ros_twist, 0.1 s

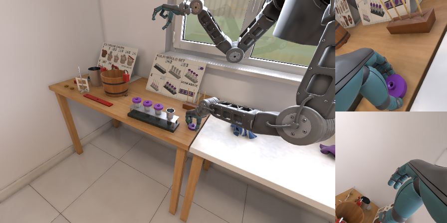R 631 -262 497, 59 -2 -80, 80 -4 59, 60, tips 15 9 124, 24 84 126, 7 84 125, -10 40 66. L 334 1 15, 0 -1 -100, -66 75 -1, 47, tips 15 -14 124, 24 -76 125, 6 -75 125, -10 -41 59. Base. Camera 320 739 562, 18 -82 -54, -97 -26 6

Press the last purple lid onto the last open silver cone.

right_twist: {linear: {x: 0.000, y: 0.000, z: 0.000}, angular: {x: 0.00, y: 0.00, z: 0.00}}
right_gripper: {position: 0.059}
right_thumb: {thumb_x: 0.000, thumb_y: 0.000, thumb_z: 0.000}
right_index: {index_x: 0.000, index_y: 0.000, index_z: 0.000}
right_middle: {middle_x: 0.000, middle_y: 0.000, middle_z: 0.000}
right_ring: {ring_x: 0.000, ring_y: 0.000, ring_z: 0.000}
left_twist: {linear: {x: 0.002, y: -0.002, z: 0.013}, angular: {x: 0.00, y: 0.00, z: 0.00}}
left_gripper: {position: 0.032}
left_thumb: {thumb_x: -0.001, thumb_y: 0.019, thumb_z: 0.005}
left_index: {index_x: 0.003, index_y: -0.010, index_z: 0.004}
left_middle: {middle_x: 0.001, middle_y: -0.016, middle_z: 0.007}
left_ring: {ring_x: 0.000, ring_y: 0.000, ring_z: 0.000}
cmd_vel: {linear: {x: 0.000, y: 0.000}, angular: {z: 0.00}}
